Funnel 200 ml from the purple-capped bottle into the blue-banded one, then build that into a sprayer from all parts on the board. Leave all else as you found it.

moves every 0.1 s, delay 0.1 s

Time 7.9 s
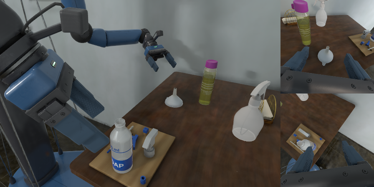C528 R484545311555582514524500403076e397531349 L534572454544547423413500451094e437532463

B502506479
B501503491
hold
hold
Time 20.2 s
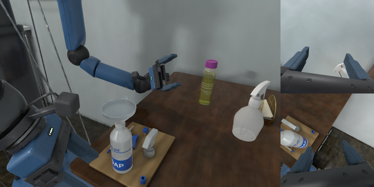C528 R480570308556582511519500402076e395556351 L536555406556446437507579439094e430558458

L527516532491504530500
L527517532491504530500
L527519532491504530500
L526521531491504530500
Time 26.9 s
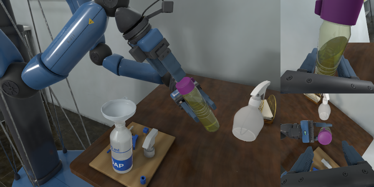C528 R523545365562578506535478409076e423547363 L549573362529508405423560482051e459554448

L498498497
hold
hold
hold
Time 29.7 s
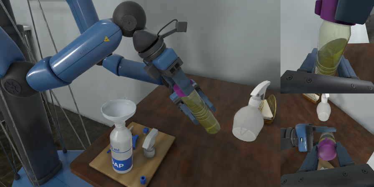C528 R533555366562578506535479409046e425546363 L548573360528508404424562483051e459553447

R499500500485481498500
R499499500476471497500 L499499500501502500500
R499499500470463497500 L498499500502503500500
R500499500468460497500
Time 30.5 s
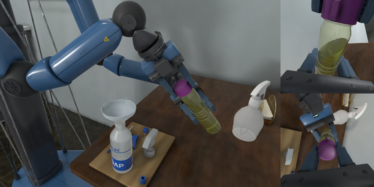C528 R532555365562578506578437505046e425546363 L548573360526508404423562484051e460553447

R500499500469462496500
R500499501469461496500
R500499501469461496500 L499499500
R500500500469461496500
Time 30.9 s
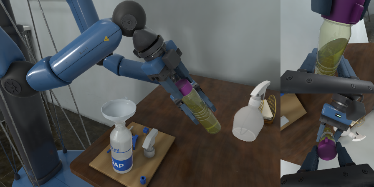C528 R532555365562578506551454572046e425546363 L548573360527509404424563484051e460553447

R499500500469461496500
R499499500469462496500
R500499501469461496500
R500499501469461496500
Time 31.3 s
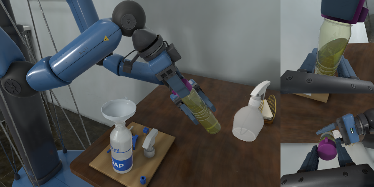C528 R532555365562578506496496600046e425546363 L548573360527508404424563484051e460553447

R500499500469461496500
R500500500469461496500
R500500500470461496500
R500499500470461496500
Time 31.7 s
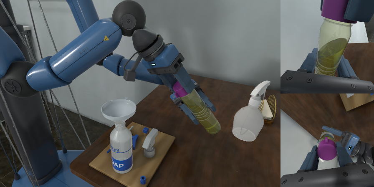C528 R532555365562578506438545564046e425546363 L548573360527509404423562484051e460553447

R500499501469461496500
R500499501469461496500
R500500501469461496500
R500500500469461496500
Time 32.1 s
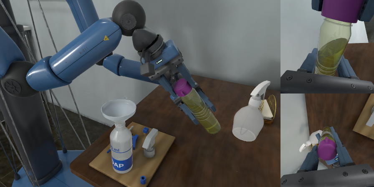C528 R532555365562578506422562502046e425546363 L548573360527509404423562484051e460553447

R500500500469461496500
R500499500469461496500
R500499500469461496500
R500500500469461496500
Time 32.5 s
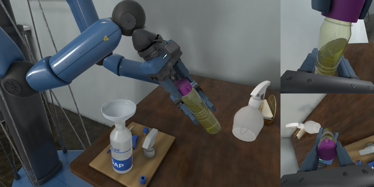C528 R532555365562578506445549432046e425546363 L548573360527509404423562484051e460553447

R500500500471464496527
R500500500482478498500
R500500501494493499500
hold
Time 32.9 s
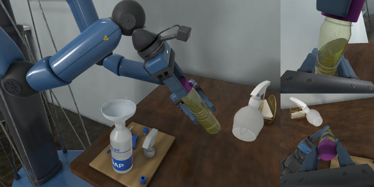C528 R532555365562578506481522404053e425546363 L548573360526509404423562484051e460553447

hold
R499499500
hold
hold
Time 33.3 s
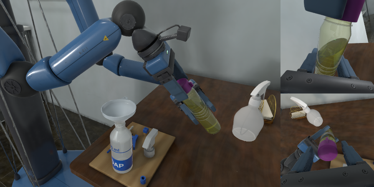C528 R532555366563578506482522404073e425546363 L548573360526509404423562484051e460553447

R500500500514516502500 L500499500500499500500
R500500500527533503500
R499499500530539503500
R499499500531539503500
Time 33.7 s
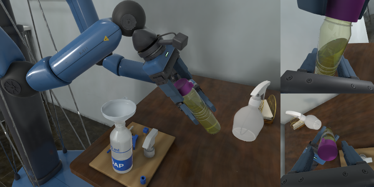C528 R532555365562578506452544424073e425546363 L548573360527509404423562484051e459553447

R500499500531538503500
R500500500531538504500
R499499500531539504500
R499499500531539503500
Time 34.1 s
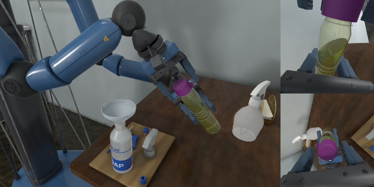C528 R532555365562578506423563490073e425546363 L548573360527509404423562484051e459553447

R499500501531539503500
R500500500531538504500
R500499500531538504500
R500499500531539503500
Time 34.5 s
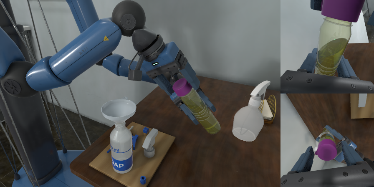C528 R532555365562578506436546562073e425546363 L548573360527509404423562484051e459553447

R499499500531539503500
R499500500531538503500
R499500500531539504500
R499499500531539504500
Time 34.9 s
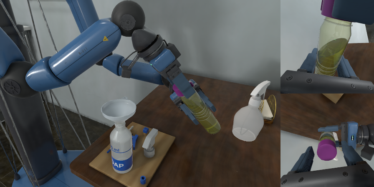C528 R532555365563578506486504599073e425547363 L548573360527509404423562484051e459553447

R500499501531538503500
R500500501531538503500
R499500500531539504500
R499499500529536503500
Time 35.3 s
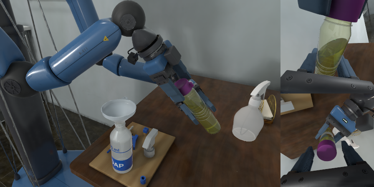C528 R532555365562578506543459581073e425546363 L548573360527509404423562484051e459553447

R500499500518522502500
hold
R500499500500501500500
R499500500500500500464
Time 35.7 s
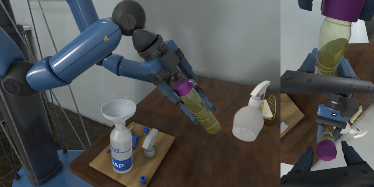C528 R532555365562578506563445555073e425546363 L548573360527509404423562484051e459553447

hold
hold
hold
hold
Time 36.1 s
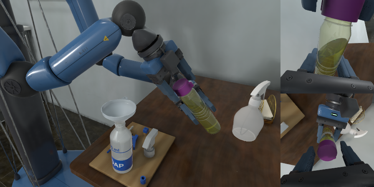C528 R532555365562578506563445555060e425546363 L548573360527509404423562484051e459553447

hold
hold
hold
R500499500497497499500
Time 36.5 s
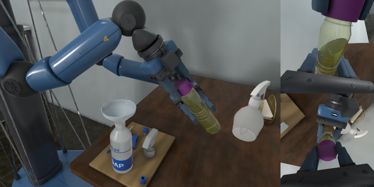C528 R532555365562578506563445555046e425546363 L548573360527509404423562484051e459553447

R500499500486483498500
R500499500475469497500
R500499500470463496500
R500499501469461496500
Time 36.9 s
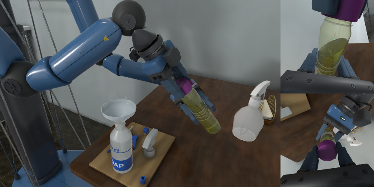C528 R532555365562578506539463584046e425546363 L548573360527508404423562484051e459553447

R499499501469461496500
R499499501469461496500
R500499501469461496500
R500499500469461496500
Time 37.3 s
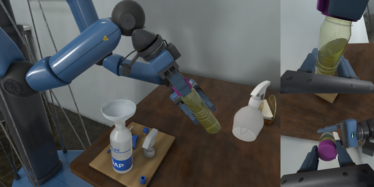C528 R532555365562578506480508598046e425546363 L548573360527508404423562484051e459553447

R500499500469461496500
R500499501469461496500
R500499501469461496500
R500499501468460496500
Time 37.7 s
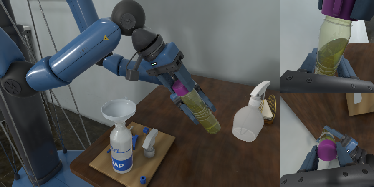C528 R532555365562578506433549556046e425546363 L548573360527508404423562484051e459553447

R500499501469461496500
R499499501471464496500
R499499500482477498500
hold
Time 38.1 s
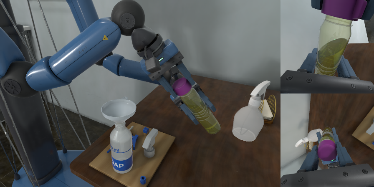C528 R532554365562578506423562486046e425546363 L548573360527508404423562484051e460553447

hold
R500500501
hold
R498498501
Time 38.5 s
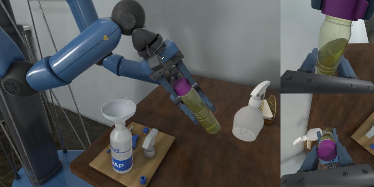C528 R532554365562578506423562485046e425546363 L548573360527508404423562484051e459553447

R497496500
R497496500
R497496500
hold
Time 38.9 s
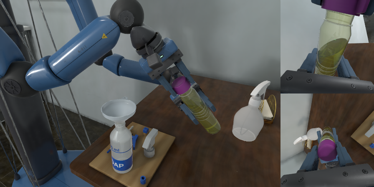C528 R531553365562578506423562485046e425546363 L548573360527508404423562484051e459553447

hold
hold
hold
hold
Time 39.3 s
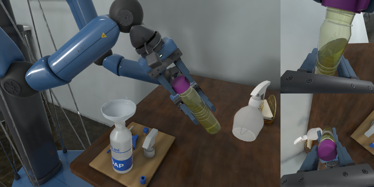C528 R531553365562578506423562485046e425546363 L548573360527508404423562484051e459553447

R499499501
hold
hold
hold
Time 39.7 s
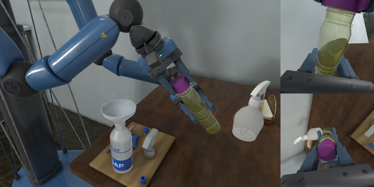C528 R531553365562578506423562485046e425546363 L548573360527508404423562484051e459553447

R495495500
R491489499
R487483499
R484480498
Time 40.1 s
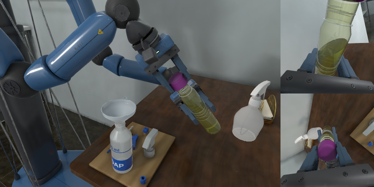C528 R528550365562578506423562485046e424547363 L548573360527509404423562484051e459553447

R482479498
R484480498
R491490497504504502500
R498501496509508504500
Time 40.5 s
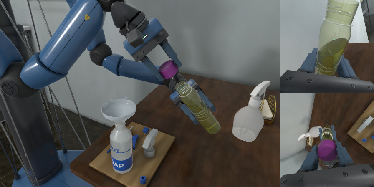C528 R521541364562578506423562486046e424547363 L548573360527509404423562484051e459553447

R501507494513512507500
R501509493516515509500
R500510493518517510500
R499509492518517510500
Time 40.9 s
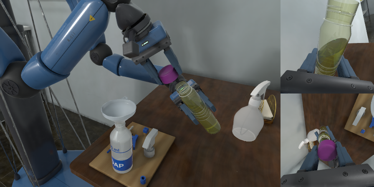C528 R521545362555583512417553516046e426546360 L548573360527509404423562484051e459553447

R498509491517516510500
R498510491517516510500
R497510491517517511500
R497510490517517511500
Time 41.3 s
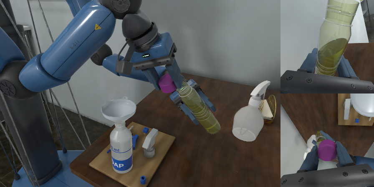C528 R521549358546586522418531549046e428544356 L548573360527509404423562484051e459553447

R496511490516517511500
R495511490516517511500
R495510490516517511500
R495510490517517511500
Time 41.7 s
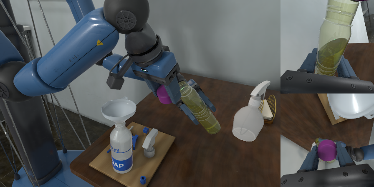C528 R519554353538586533432502574046e429543352 L548573360527509404423562484051e459553447

R494511490517516511500
R493511489516516511500
R493511489516517512500
R492511489516517512500
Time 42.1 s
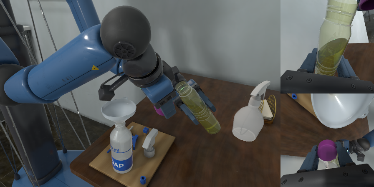C528 R517559349534582546456471585046e428543347 L548573360527509404423562484051e459553447

R491511489516517511500
R491511489516516511500
R491511489517516512500
R491511489517517512500 L498498499499500499500
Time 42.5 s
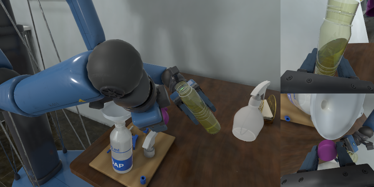C528 R513565344533575558485444581046e425544343 L548573360527509404423562484051e459553447

R490511489516517512500 L491495493499502498500
R489511489516516512500 L481491485499503497500
R489511489516516511500 L472486476499505495500
R488511490516517511500 L465482470498506493500
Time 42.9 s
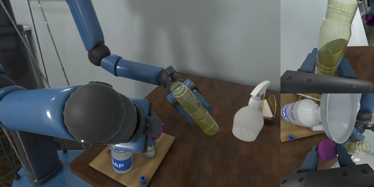C528 R508570339537565567517425563046e420545341 L542570355524506403425565485051e458554447

R487511490516517511500 L462480468498507493500
R488512490516516511500 L462481468498507493500
R488512490516516512500 L463482469497507493500
R487512490517517512500 L465482471497506492500
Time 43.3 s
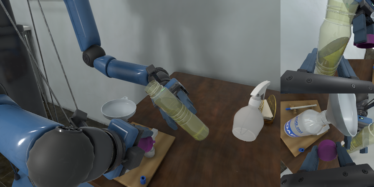C528 R503575334544554572544417535046e414548340 L525562341515501401431572491051e452555445

R487511491517517511500 L478487480498504490500
R487511491516517511500 L493491491498502488500
R487512491516517511500 L501493498498501489500
R487512492517516510500 L504494500499500490500
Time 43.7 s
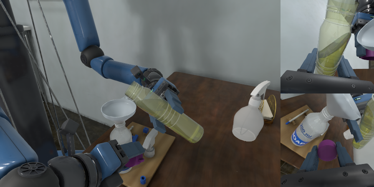C528 R497580330555544571563422499046e407551341 L518557333509496401443582491051e451555443

R486512493517516510500 L504495500499500490500
R485512493517517511500 L502495500499500491500
R486511493517517510500 L501495500499500493500
R486511493517517510500 L501495500499500494500
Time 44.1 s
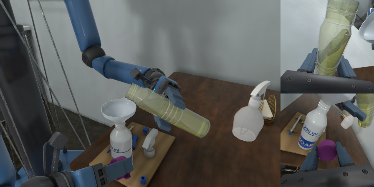C528 R491586326567535566569439462046e399554345 L519555333508493401455589490051e453554442

R486512493517517510500 L501496500499500494500
R486512494516516509500 L501496500499500494500
R488509496513513507500 L500497500500500496500
R492506497509510505500 L500497501500500497500
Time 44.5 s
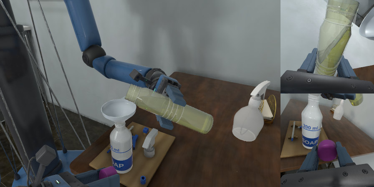C528 R485592323578529556563462432046e391556351 L520554333508491401463592489051e453554442

R496503499505505502500
hold
R500500500500500500500
hold
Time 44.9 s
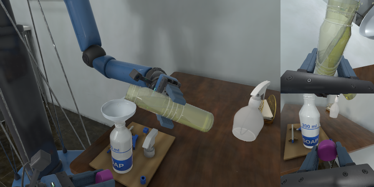C528 R483593323580528552559469426046e389557354 L520554333508491401464593489051e453554442

hold
hold
hold
hold
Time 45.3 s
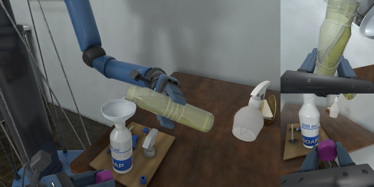C528 R483593323580528552559469426046e389557354 L520554333508491401464593489051e453554442

L500499500500500499500
L500498500499500498500
L500497500499500497500
hold
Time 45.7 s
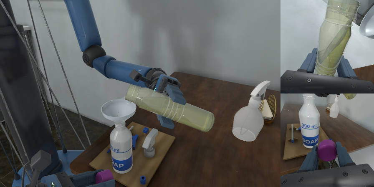C528 R483593323580528552559468426046e389557354 L520553333507490401466593488051e453554442

L500498500500500498500
L500497500500500497500
L500497500500500497500
L500498500499500498500
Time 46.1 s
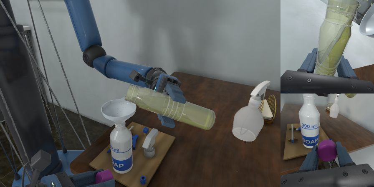C528 R483593323580528552559468426046e389557354 L520553333507490401469594488051e454554442

hold
L499499500500500499500
L499498500
L499498501500500499500
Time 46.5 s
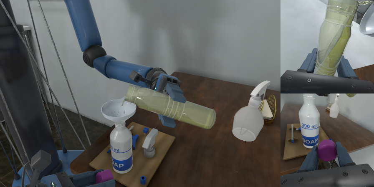C528 R483593323580528552559468426046e389557354 L520552333507489401471595488051e454554441

hold
L500499500500500499500
hold
hold
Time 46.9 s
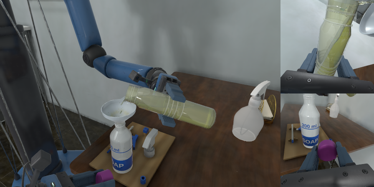C528 R483593323580528552559468426046e389557354 L520552333507489401472595488051e454554442

L500498500500500499500
hold
L499498501499500499500
L499499501
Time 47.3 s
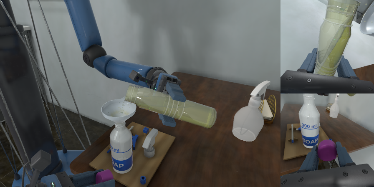C528 R483593323580528552559468426046e389557354 L520552333507488401473595487051e454554442

L500499500500500499500
L500499500
L499499500500500499500
hold
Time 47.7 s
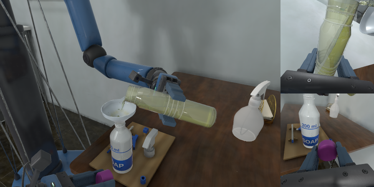C528 R483593323580528552559468426046e389557354 L520552333506488401474596487051e454554441

L500498500
L500498501500500499500
hold
hold
